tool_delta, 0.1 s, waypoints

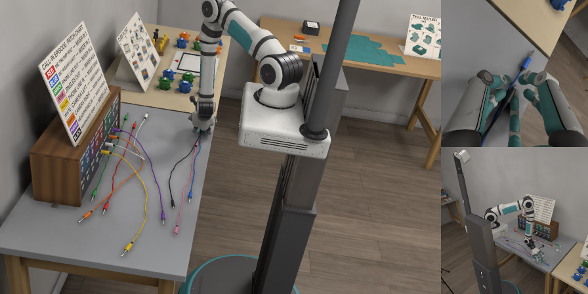R 68 1143 1894, 1 76 65, 95 20 -25, 35, tips 0 -25 146, 24 -8 147, 15 21 146, -15 21 146, -24 -8 147. Camera 1169, 7 55 83, 99 -13 0

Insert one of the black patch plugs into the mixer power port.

R499500498500500501499t500500500i500500500m500500500r499500500l498500499
